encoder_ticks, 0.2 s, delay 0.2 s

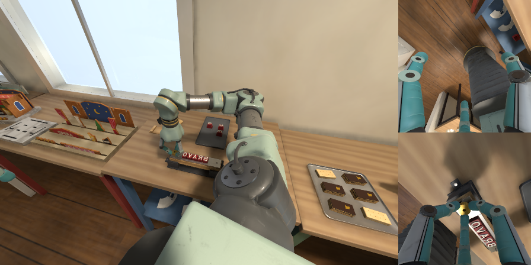R joints 57 79 -55 119 -132 115 -40, 366 -425 75, 0 1 -100, -77 -64 0, 20, tips 0 -19 146, 15 8 146, -16 9 146. L joints 119 16 -90 90 -104 121 -56, 451 29 318, 0 0 -100, 0 -100 0, 142, tips 0 82 147, 71 -41 147, -71 -41 147. Torso joints 346. Base. Head -62 39. Camera 65 -78 551, 36 -68 -64, -89 -47 0
2692,2952,1421,3405,542,3361,1588,20,0,-19,146,15,8,146,-16,9,146,3401,2233,1027,3072,868,3427,1414,142,0,82,147,71,-41,147,-71,-41,147,346,0,0,2048,1339,2495

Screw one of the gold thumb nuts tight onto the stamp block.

2622,2941,1506,3407,512,3396,2286,5,0,-9,141,4,2,140,-4,0,139,3401,2232,1026,3071,868,3427,1413,142,0,82,147,71,-41,147,-71,-41,147,346,0,0,2048,1340,2495
